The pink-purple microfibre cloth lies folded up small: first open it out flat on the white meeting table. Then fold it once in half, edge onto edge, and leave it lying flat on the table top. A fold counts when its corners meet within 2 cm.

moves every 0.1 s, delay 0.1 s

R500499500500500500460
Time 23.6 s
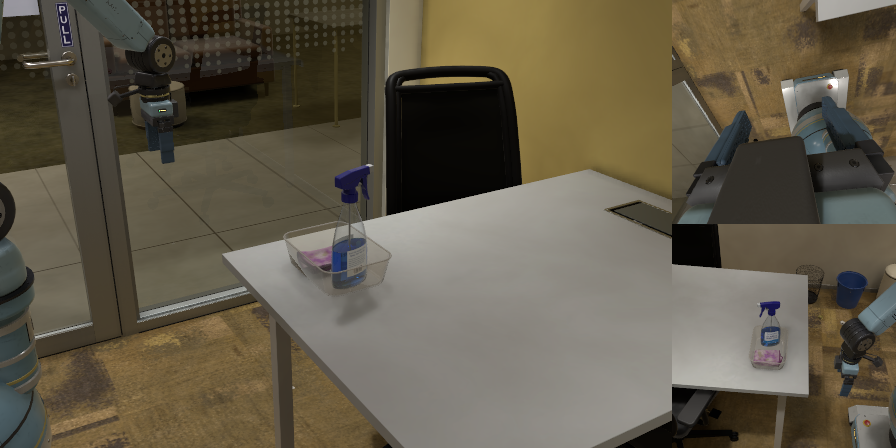C523 R397632653500600500549500413094e348503582

R503499498500502500460
R508499495500505500460
R516499490500509500460
R524499486500513500460
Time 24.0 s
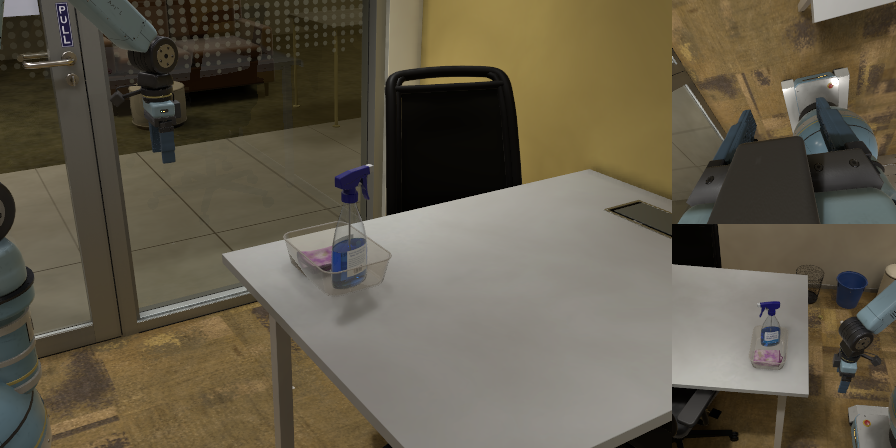C523 R399633652500600500545500411075e349503582

R529500484500516500460
R531500483500517500466
R532500482500517500500
R532499481500517499500
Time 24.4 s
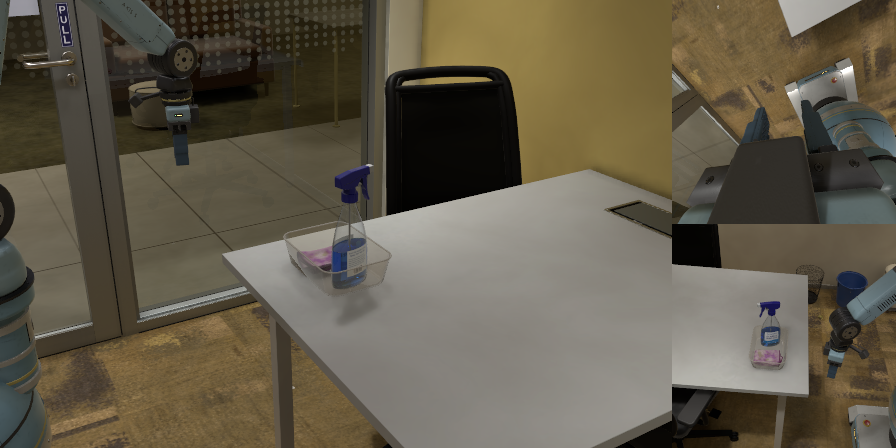C523 R412633645499600500523500403039e352504583

R531500482500517499500
R531500482500518500500
R532500482500518500500
R532499482500517500500
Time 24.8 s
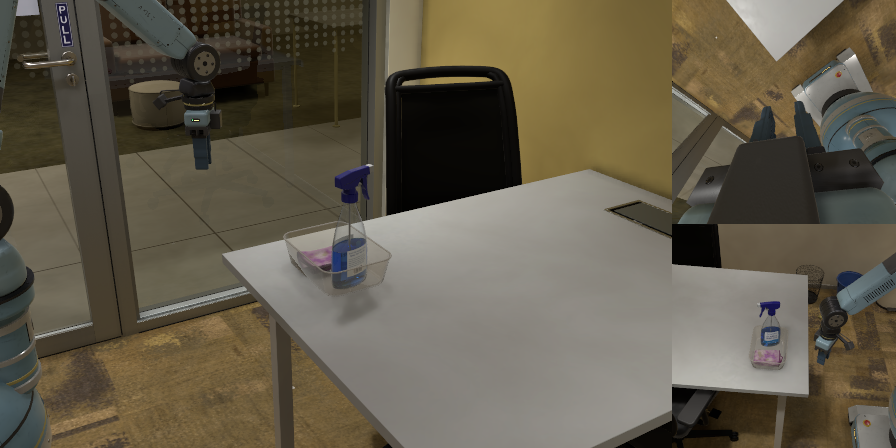C523 R426633638500600500497500400028e357505584

R531500482500517500500
R532500482500517500500
R532500481500518499500
R532500482500518499500
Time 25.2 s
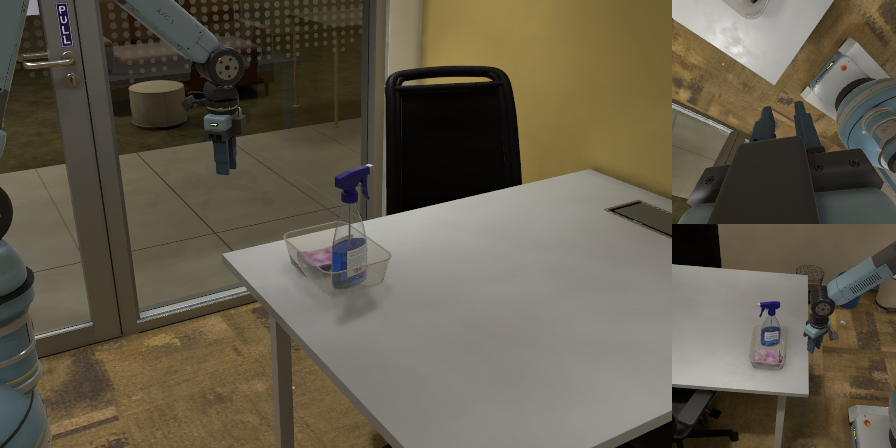C523 R440634630499600500472500404028e363507585

R531500482500517500500
R531500484500517500500
R530502485499518500500
R528503487499517500500
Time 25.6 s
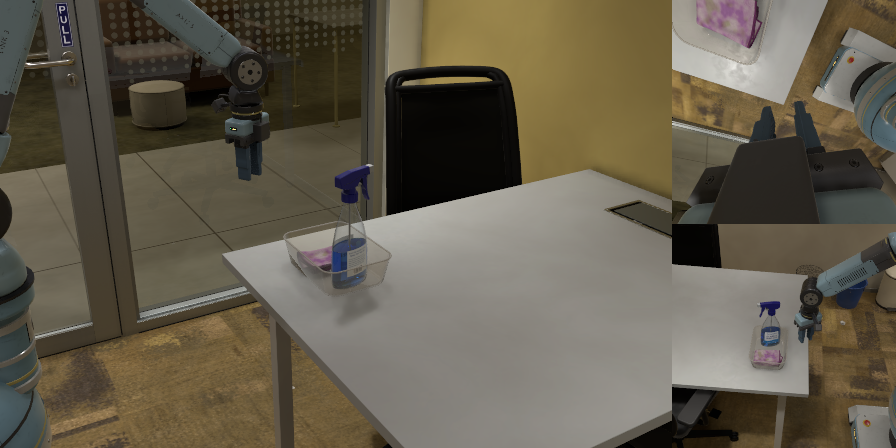C523 R453634623500600500448500415028e370509588

R528506490500517499500
R529509492500517499500
R533516496500516500500
R536525503500515500500
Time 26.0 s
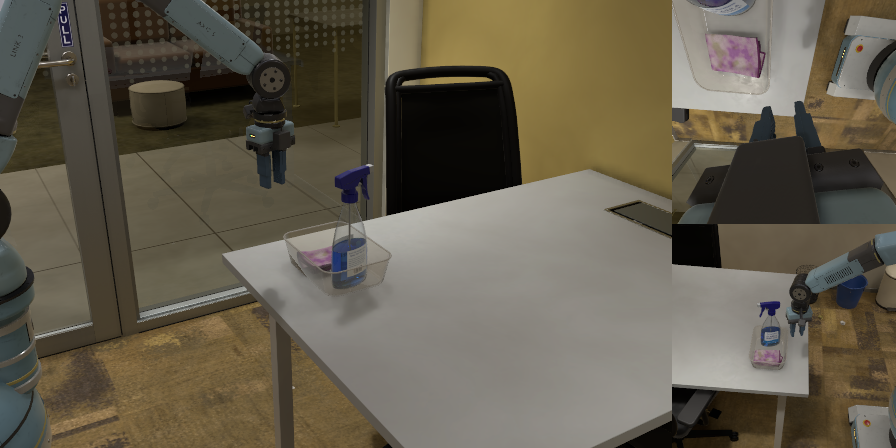C523 R466638619500600500428500431028e378514592

R535531509500514499500
R532533513500513499500
R525528512500510499500
R516520509500507500500
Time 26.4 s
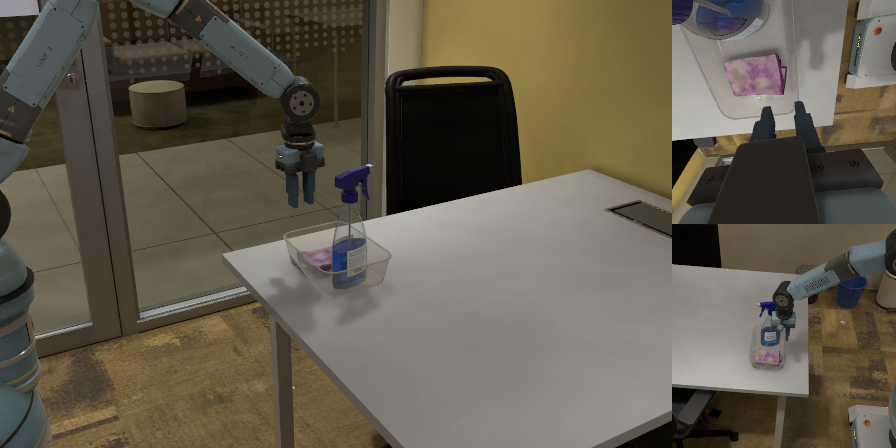C523 R480652623500600500416499446028e392525601

R508509505501504500500
R503503502
R500498500500500499500
R499498500
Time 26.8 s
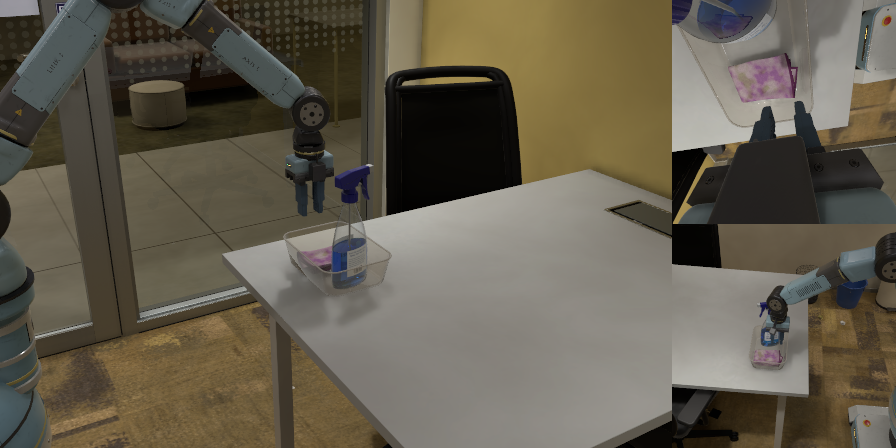C523 R484656625499600500413500451028e397530604

hold
R501504499
R502511499
R503522498
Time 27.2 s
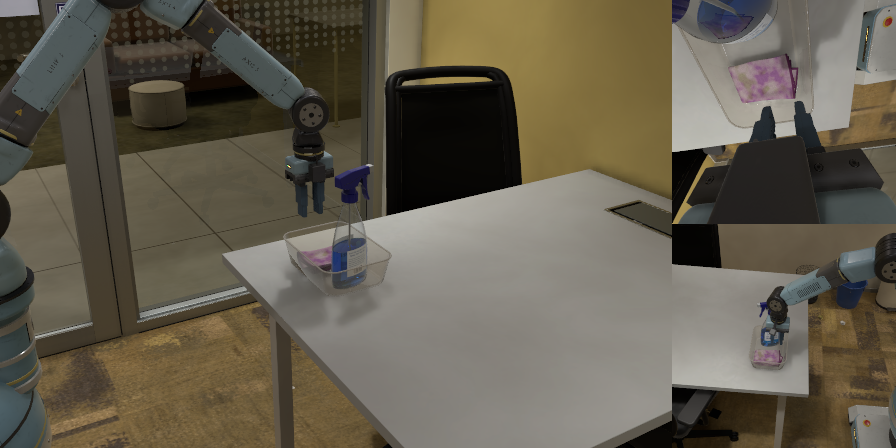C523 R484658625500600500413500451028e398530605

R504531498
R505531497
R504523498
R502512499
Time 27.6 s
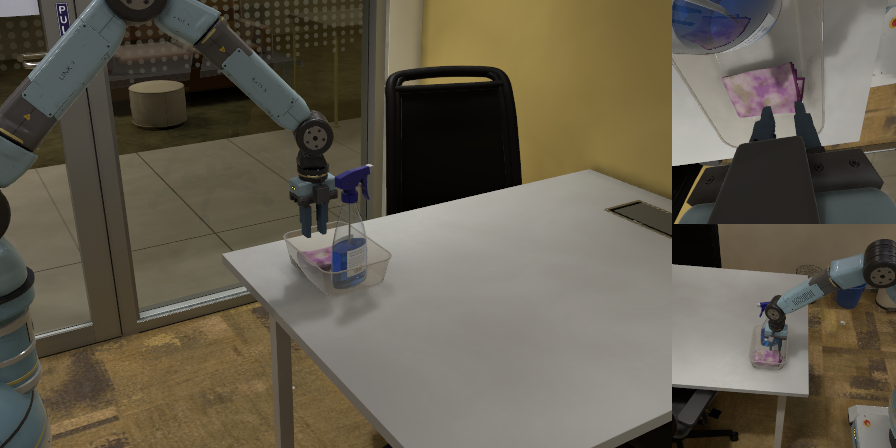C523 R486671624500600500413500451028e405538607

hold
hold
hold
hold
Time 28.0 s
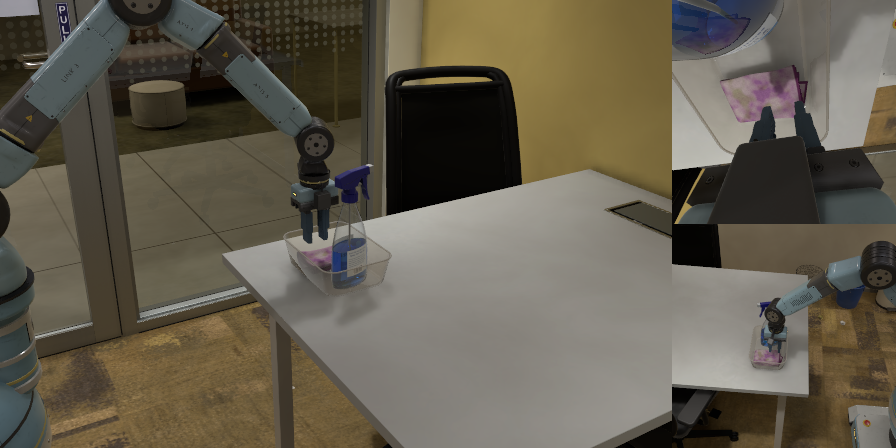C523 R486672624500600500413500450028e406538608

hold
R499497499
hold
hold
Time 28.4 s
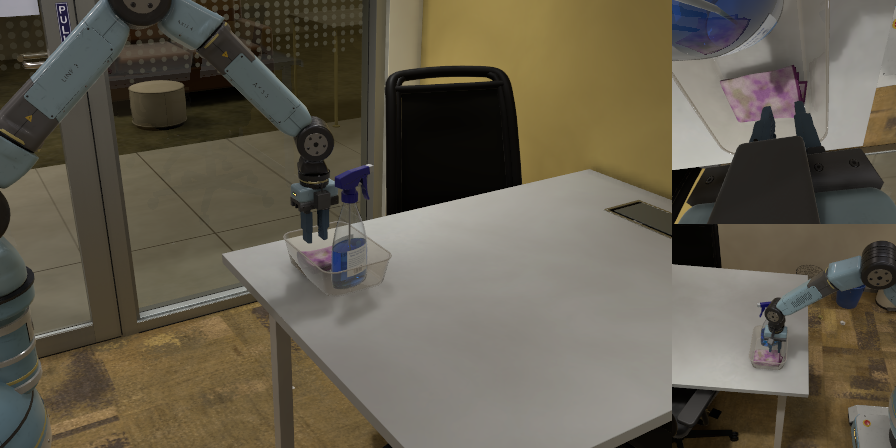C523 R486672624500600500413500451028e405538607

hold
R499506499
R499514498
R500522497
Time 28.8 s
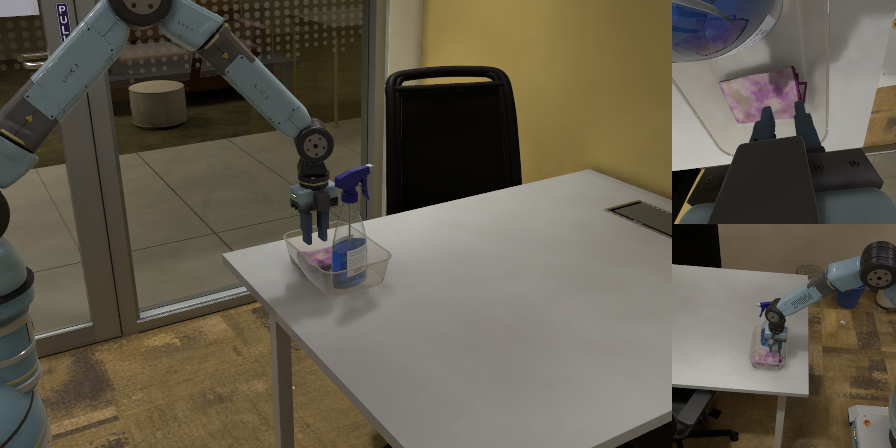C523 R486674624500600500413500450028e406539608

R499526498
R499523499
R499516500
R500510499
